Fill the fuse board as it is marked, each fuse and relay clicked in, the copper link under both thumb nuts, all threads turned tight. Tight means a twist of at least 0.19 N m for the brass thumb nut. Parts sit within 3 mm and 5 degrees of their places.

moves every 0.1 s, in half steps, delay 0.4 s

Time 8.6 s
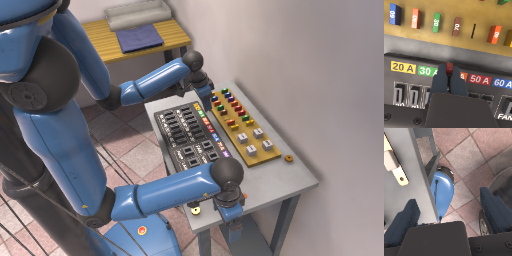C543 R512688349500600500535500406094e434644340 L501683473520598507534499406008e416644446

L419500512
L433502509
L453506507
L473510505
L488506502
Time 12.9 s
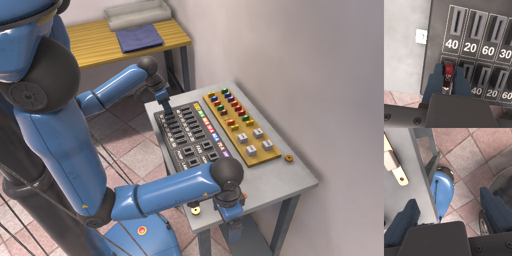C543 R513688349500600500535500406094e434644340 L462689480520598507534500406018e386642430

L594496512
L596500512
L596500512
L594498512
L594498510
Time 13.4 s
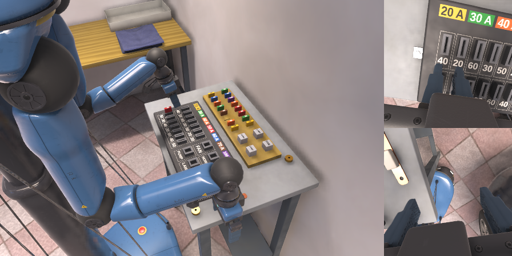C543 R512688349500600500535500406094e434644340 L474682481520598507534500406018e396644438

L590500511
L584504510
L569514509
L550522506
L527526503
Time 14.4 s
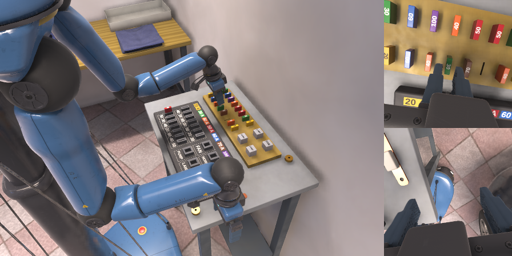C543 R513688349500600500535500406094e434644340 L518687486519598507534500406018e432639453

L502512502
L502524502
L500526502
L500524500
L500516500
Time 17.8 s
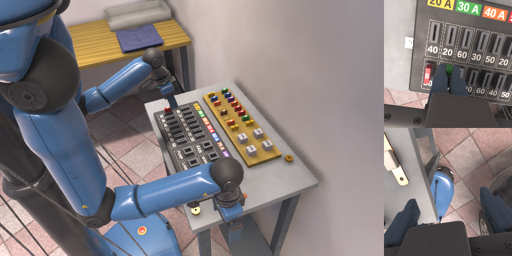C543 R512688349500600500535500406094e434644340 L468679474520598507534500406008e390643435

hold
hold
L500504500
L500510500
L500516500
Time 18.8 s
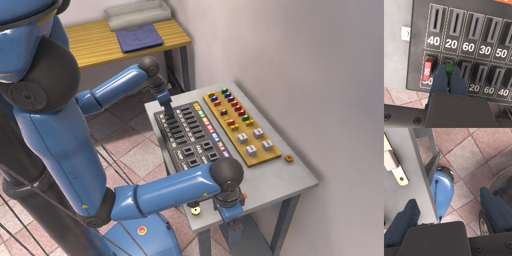C543 R512688349500600500535500406094e434644340 L465686473520598507534500406008e384642431

L500524500
L498528500
L498532500
L500534500
L500534500
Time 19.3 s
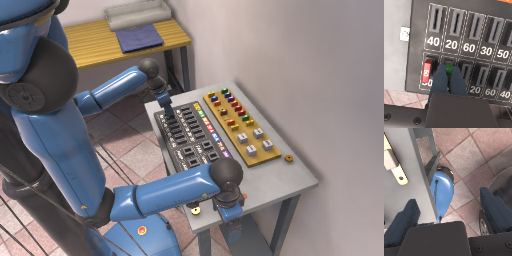C543 R512688349500600500535500406094e434644340 L465687473521598508534500406008e384642431

hold
hold
L500514500
L500504500498500502510
L500502500
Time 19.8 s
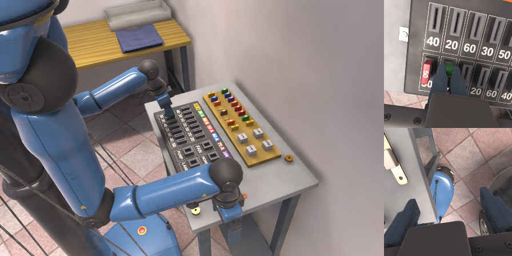C543 R512688349500600500535500406094e434644340 L465689473521597508534500406008e383642431

hold
hold
L500500500
hold
hold
hold
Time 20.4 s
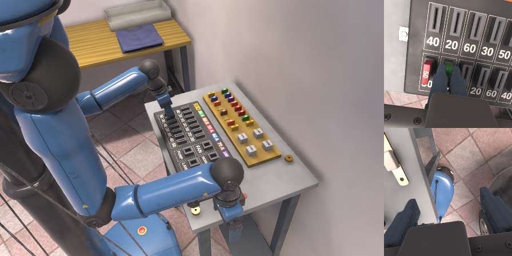C543 R513688349500600500535500406094e434644340 L465689473520598507534500406014e383642431

L502478502
L509460504
L540466517
L574482532
L592492541
L598498544
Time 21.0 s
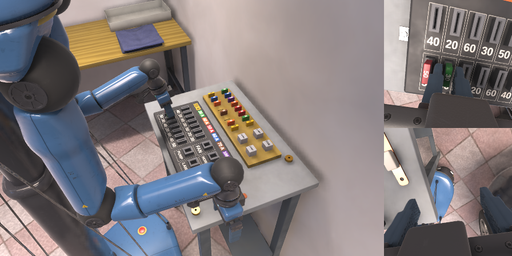C543 R513688349500600500535500406094e434644340 L465687473520598507534500406018e384642432

L601500545
L598500544
L596498542
L591500539
L576512534
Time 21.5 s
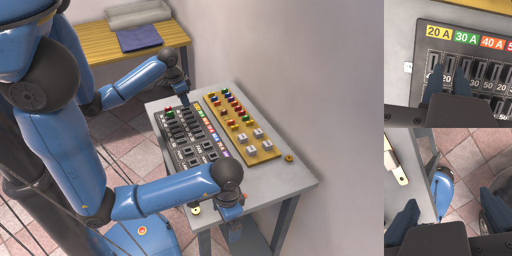C543 R513688349500600500535500406094e434644340 L485682481519598507534500406018e404644442

L558524527
L536528515
L513526506
L502518502
hold
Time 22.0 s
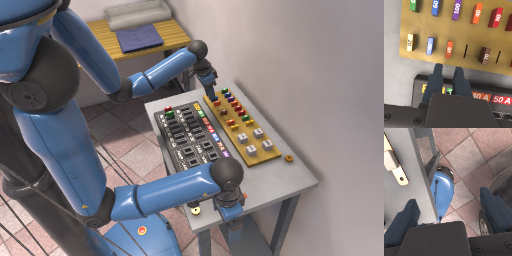C543 R513688349500600500535500406094e434644340 L510683492519598507534500406018e428640454

hold
hold
L500512500
L500524500
L500526500
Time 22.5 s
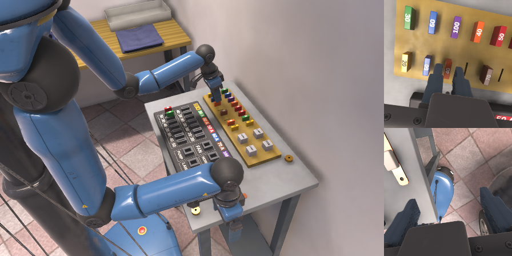C543 R512688349500600500535500406094e434644340 L515689494520598507534500406018e432638456

L500522500
L500516500
L500510500
hold
hold
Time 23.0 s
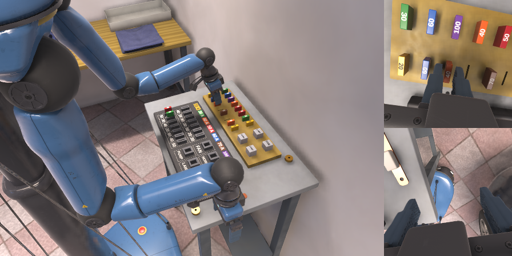C543 R513688349500600500535500406094e434644340 L515693494520598507534500406018e432639456

L500500500500500500482
hold
hold
hold
hold
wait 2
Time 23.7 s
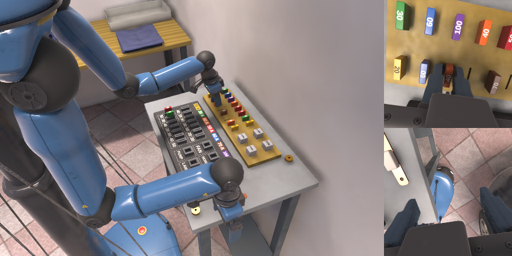C543 R512688349500600500535500406094e434644340 L516695495520598507534500406018e432639456

hold
L498478498
L498454498
L488434492
L475424485
L449442467
L426466454
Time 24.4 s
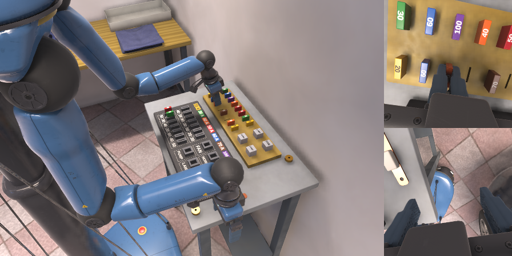C543 R513688349500600500535500406094e434644340 L515693494520598507534500406008e432639455

L412484446
L408496445
L408502445
L410502444
L414502446
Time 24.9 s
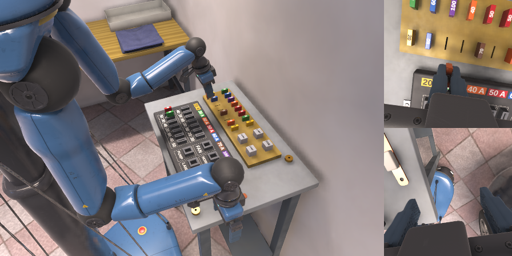C543 R513688349500600500535500406094e434644340 L505678488520598507534500406008e423642451

L419504449
L430512457
L447522468
L470528481
L488528492
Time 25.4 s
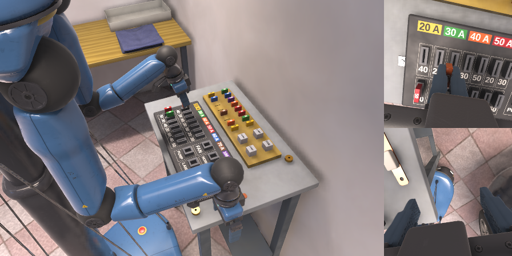C543 R512688349500600500535500406094e434644340 L482677474520598508534500406008e398644439

L498518498
hold
hold
hold
L498504500
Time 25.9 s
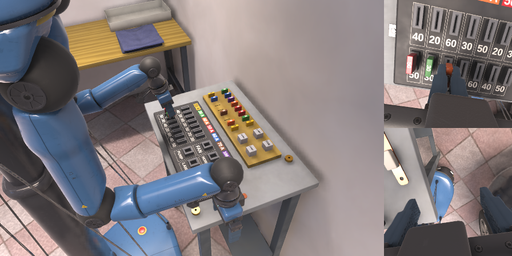C543 R512688349500600500535500406094e434644340 L467683466520598507534500406008e383642434

L500510500
L500516500
L500520500
L500516500
L498516500
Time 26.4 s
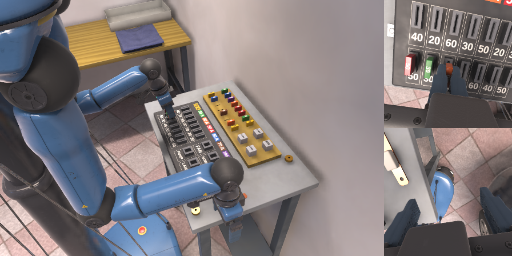C543 R512688349500600500535500406094e434644340 L467684466520598507534500406008e382642434

L498520500
L500520500
L500524500
L498528500
L498532500
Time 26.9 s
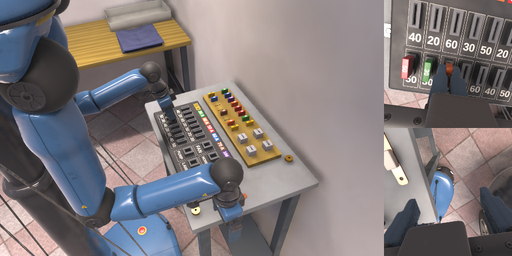C543 R512688349500600500535500406094e434644340 L468687466521598508534500406008e382642434

L498534500
L498534500
hold
hold
L498514500
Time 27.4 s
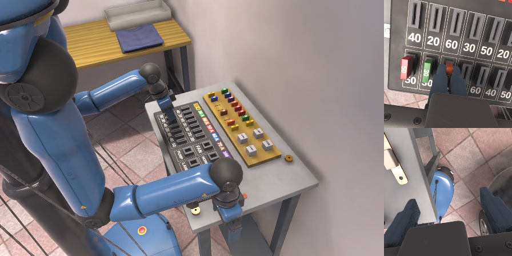C543 R512688348500600500535500406094e434644340 L467688465522597508534500406008e381641434

L498504500499500504510
L500500500
hold
hold
hold
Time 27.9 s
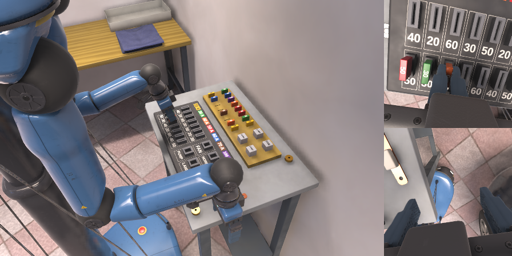C543 R512688349500600500535500406094e434644340 L468689466521597508534500406008e381642433

hold
R500500500 L500500500
hold
hold
L500480500
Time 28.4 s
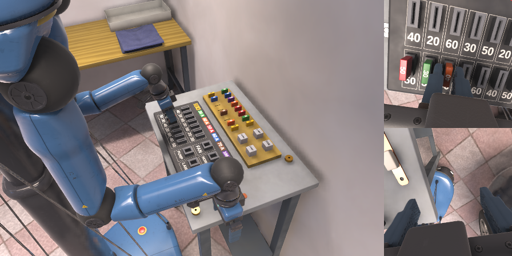C543 R512688349500600500535500406094e434644340 L467689465520598508534500406018e382642434

L508462498
L541466492
L575480487
L595492483
L602498482
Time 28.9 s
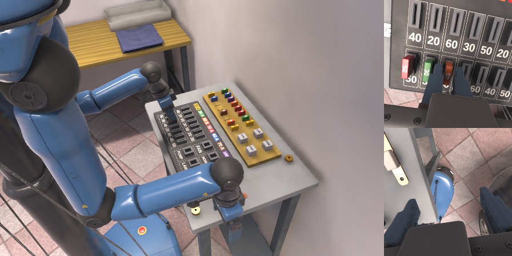C543 R512688349500600500535500406094e434644340 L468686466520598508534500406018e382642434

L604500481
L602498482
L602498480
L602498480
L598500483
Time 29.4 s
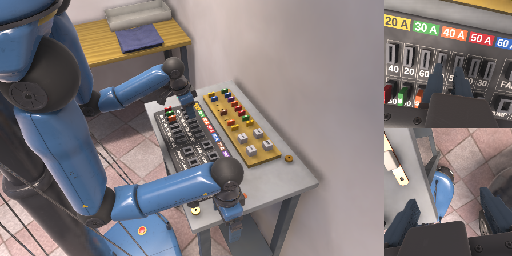C543 R513688349500600500535500406094e434644340 L490682461519598508534501406018e400644441

L593504484
L578514485
L559522488
L533528493
L514526499
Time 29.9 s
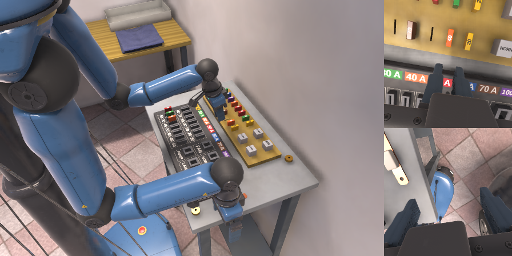C543 R512688349500600500535500406094e434644340 L518682456519598508534501406018e427641444

L502516502
hold
hold
hold
L502512500
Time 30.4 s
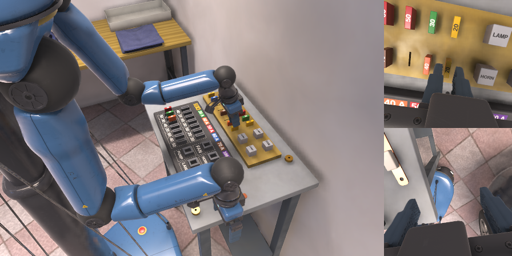C543 R513688349500600500535500406094e434644340 L530688454519598508534501406018e439637444

L502522500
L502526500
L500524500
L500516500
L498508500
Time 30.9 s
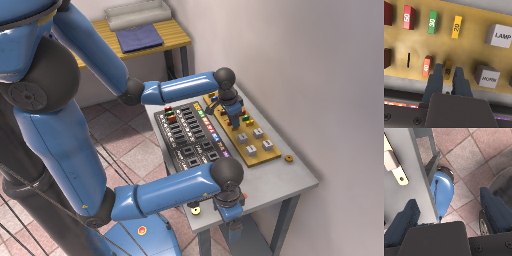C543 R512688349500600500535500406094e434644340 L530690454519598508534501406018e439637444

hold
hold
L500500500500500500482
hold
hold
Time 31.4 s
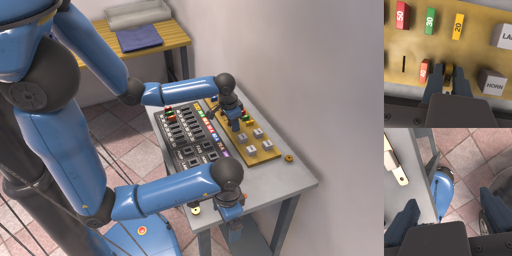C543 R513688349500600500535500406094e434644340 L530695454519598508534500406018e439637444

hold
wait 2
L500480500
L498458500
L490440500
L478430500
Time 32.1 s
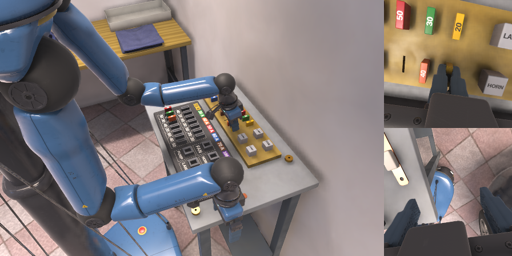C543 R512688349500600500535500406094e434644340 L530695454519598508534501406008e439637444

L452440503
L424460505
L407480506
L402494507
L400500508
